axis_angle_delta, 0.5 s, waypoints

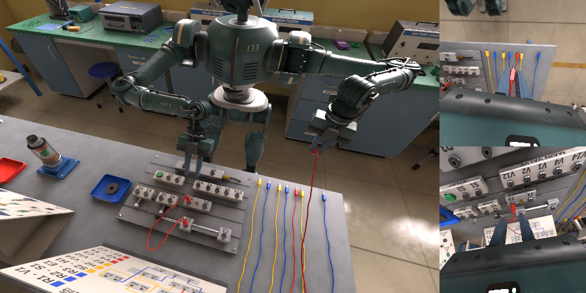R 500 -46 140, 53 0 -85, 0 100 0, 26. L 370 327 234, 1 -8 -100, 20 98 -7, 13. Base. Camera 860 143 710, -65 -17 -74, -27 96 1

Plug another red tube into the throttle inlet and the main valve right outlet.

right position: -12.1 7.2 1.5; rotation: 0.05 -0.15 0.99 17.4; gripper: 5.6
left position: -1.0 -2.7 12.9; rotation: -0.17 -0.97 -0.17 31.5; gripper: 0.0
base: 0.0 0.0 0.0
